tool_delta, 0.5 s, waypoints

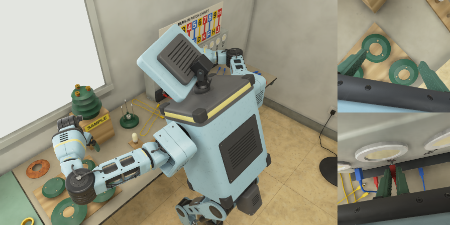R -15 1017 1443, -34 87 35, 72 0 70, 11. L -430 956 797, 7 97 23, 97 -1 -25, 110. Base. Camera 1163, -2 68 73, 100 3 0

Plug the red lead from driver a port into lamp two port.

R513501506500501500489 L500500500501500501500 B500500500
